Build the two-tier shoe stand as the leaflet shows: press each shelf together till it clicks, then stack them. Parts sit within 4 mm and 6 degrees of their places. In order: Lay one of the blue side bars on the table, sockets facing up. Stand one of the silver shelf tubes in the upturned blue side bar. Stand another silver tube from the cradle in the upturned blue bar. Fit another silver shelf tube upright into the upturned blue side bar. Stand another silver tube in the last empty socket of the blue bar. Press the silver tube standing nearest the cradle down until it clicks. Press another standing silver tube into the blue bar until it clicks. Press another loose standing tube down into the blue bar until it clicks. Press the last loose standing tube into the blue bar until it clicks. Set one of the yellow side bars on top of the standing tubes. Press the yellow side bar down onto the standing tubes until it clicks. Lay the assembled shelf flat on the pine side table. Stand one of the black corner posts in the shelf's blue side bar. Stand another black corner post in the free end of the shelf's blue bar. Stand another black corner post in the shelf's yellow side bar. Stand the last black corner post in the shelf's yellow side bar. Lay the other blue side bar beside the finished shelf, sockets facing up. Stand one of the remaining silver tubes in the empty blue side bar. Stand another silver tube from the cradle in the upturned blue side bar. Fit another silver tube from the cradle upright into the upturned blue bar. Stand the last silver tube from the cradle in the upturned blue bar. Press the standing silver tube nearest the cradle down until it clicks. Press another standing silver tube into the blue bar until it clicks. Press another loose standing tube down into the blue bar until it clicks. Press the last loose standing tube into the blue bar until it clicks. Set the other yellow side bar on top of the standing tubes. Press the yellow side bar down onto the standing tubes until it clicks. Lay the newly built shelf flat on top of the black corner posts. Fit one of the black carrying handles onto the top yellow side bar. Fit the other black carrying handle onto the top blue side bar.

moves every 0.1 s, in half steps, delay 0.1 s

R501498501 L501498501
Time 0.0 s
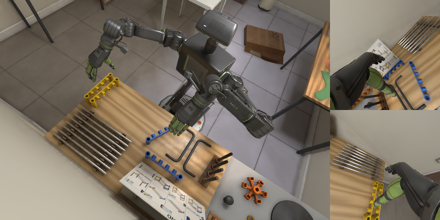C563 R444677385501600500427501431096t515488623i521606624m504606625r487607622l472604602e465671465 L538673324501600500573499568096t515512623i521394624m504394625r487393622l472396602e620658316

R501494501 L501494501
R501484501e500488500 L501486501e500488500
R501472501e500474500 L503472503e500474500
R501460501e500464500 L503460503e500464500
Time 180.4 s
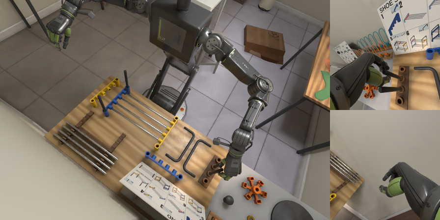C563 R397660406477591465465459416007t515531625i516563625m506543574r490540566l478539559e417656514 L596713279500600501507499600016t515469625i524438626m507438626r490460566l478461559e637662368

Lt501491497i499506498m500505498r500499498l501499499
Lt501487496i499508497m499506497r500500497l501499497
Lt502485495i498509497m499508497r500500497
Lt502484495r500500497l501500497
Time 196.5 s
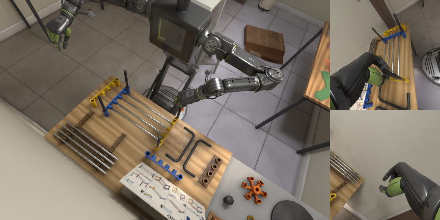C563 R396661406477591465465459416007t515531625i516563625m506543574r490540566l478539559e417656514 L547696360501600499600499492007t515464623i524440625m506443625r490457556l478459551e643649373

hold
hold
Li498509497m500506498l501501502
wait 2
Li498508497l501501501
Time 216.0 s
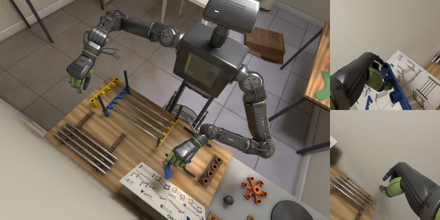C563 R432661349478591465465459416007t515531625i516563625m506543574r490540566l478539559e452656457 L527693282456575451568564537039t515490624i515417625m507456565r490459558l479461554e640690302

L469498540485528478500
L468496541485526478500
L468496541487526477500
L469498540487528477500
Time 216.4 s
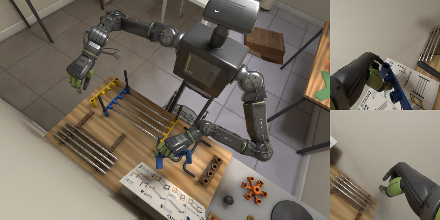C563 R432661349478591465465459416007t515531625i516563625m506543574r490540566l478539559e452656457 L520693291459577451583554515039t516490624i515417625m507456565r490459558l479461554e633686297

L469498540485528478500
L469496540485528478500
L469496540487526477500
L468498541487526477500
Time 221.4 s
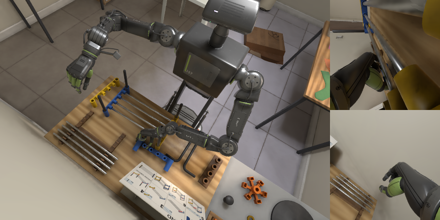C563 R432661349478591465465459416007t515531625i516563625m506543574r490540566l478539559e452656457 L496753319459568439581495441038t516489624i515417625m507456565r490459558l479461554e601698305

L504500502488504508500
L504500502490504507500
hold
hold
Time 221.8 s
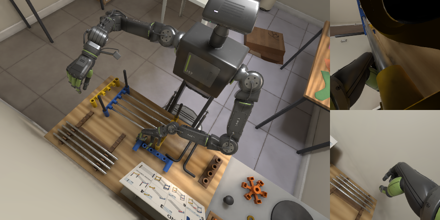C563 R432661349478591465465459416007t515531625i516563625m506543574r490540566l478539559e452656457 L496753319454561435579495439038t516489624i515417625m507456565r490459558l479461554e604701308

L503500500494502503500
L503500500491502505500
L503502500491500505500
L504504502490500504500
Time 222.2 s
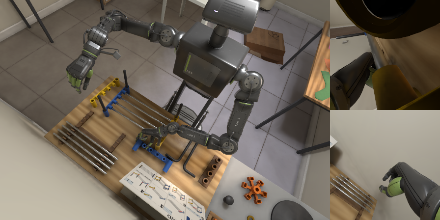C563 R432661349478591465465459416007t515531625i516563625m506543574r490540566l478539559e452656457 L496753319452558434579495439038t516489624i515417625m507456565r490459558l479461554e605702308

L504506502490502504500
L504510502489502505500
L507512502486502505500
L507514502486502505500
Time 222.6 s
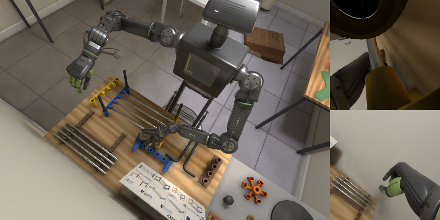C563 R432661349478591465465459416007t515531625i516563625m506543574r490540566l478539559e452656457 L495752319450553432579496438038t516489624i515417625m507456565r490459558l479461554e606704310

L507516502484500504500
L510518502483500505500e508520520
L508522503481502506500
L508526503480502505500l500501501
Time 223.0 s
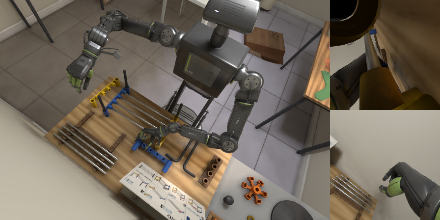C563 R432661349478591465465459416007t515531625i516563625m506543574r490540566l478539559e452656457 L495751318447549430579496438038t516489624i515417625m507456565r490459558l479461554e606705311

L510536502
L511546503i502519498
L511548503
L499500499500500500500
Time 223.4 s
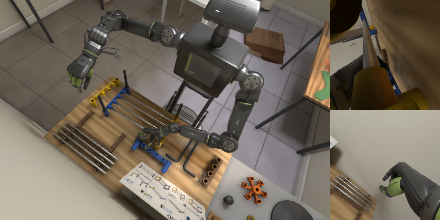C563 R432660350477591465465459416007t515531625i516563625m506543574r490540566l478539559e452656457 L494751318445546430577497437037t517488624i515416625m507456565r490459558l479462554e607706312

hold
hold
hold
Li501520498
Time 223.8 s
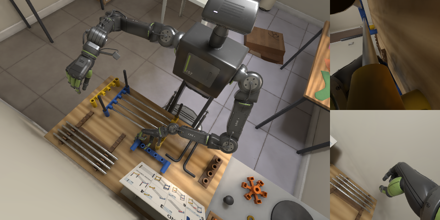C563 R431661349478591465465459416007t515531625i516563625m506543574r490540566l478539559e452656457 L494752318446550432578498437037t517487624i515415625m507456565r490459558l479462554e606705311

hold
hold
hold
hold
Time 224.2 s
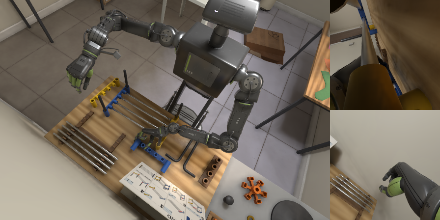C563 R432661349478591465465459416007t515531625i516563625m506543574r490540566l478539559e452656457 L494751318446548431578497437037t517487624i514414625m507456565r490459558l479462554e607706312

hold
hold
hold
hold
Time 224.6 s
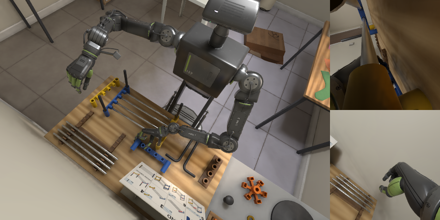C563 R432661349478591465465459416007t515531625i516563625m506543574r490540566l478539559e452656457 L494751318446548431578497437037t517487624i514414625m507456565r490459558l479462554e607706312

hold
hold
hold
hold
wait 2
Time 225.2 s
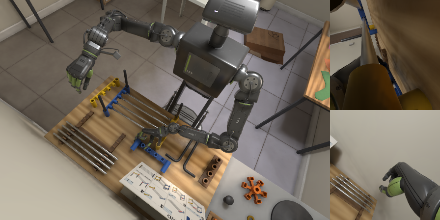C563 R432661349478591465465459416007t515531625i516563625m506543574r490540566l478539559e452656457 L494751318446548431578497437037t517487624i514414625m507456565r490459558l479462554e607706312

hold
L504494499501500499500
L504488499504500496500
L504484499506502495500
L504482499506502495500
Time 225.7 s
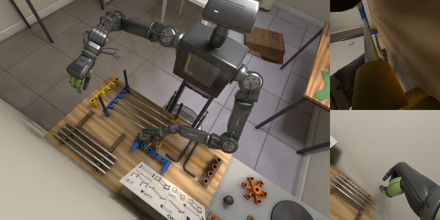C563 R431661349478591465465459416007t515531625i516563625m506543574r490540566l478539559e452656457 L494751318447550432578497437037t517487624i514414625m507456565r490459558l479462554e607705310

L503482500509500495500
L500482503512500492500
L498484504513500491500
L497488506512500489500
